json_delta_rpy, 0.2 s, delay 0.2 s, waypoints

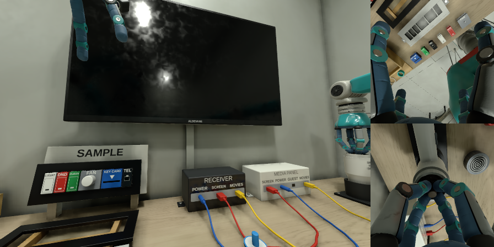R 381 -729 165, -1 0 -100, -53 85 1, 9, tips 0 -11 124, 11 0 124, 0 11 124, -11 0 124. L 346 78 361, 0 0 -100, 0 -100 0, 126, tips 0 73 123, 73 0 123, 0 -73 123, -73 0 123. Base. Camera 161 -28 218, 94 -32 9, -32 -95 0

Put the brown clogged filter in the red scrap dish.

{"right": {"position": {"x": 0.0, "y": -0.4, "z": -0.1}, "rotation": {"roll": -0.1, "pitch": -0.5, "yaw": 0.0}, "grip": 0.00, "thumb": {"thumb_x": 0.0, "thumb_y": 10.0, "thumb_z": -6.0}, "index": {"index_x": -15.0, "index_y": 0.0, "index_z": -9.0}, "middle": {"middle_x": 0.0, "middle_y": -14.0, "middle_z": -9.0}, "ring": {"ring_x": 16.0, "ring_y": 0.0, "ring_z": -9.0}}, "left": {"position": {"x": 0.4, "y": -1.0, "z": 0.1}, "rotation": {"roll": 0.1, "pitch": 0.0, "yaw": -0.1}}, "base": {"forward": -0.4, "left": 0.0, "turn_left": 0.0}}
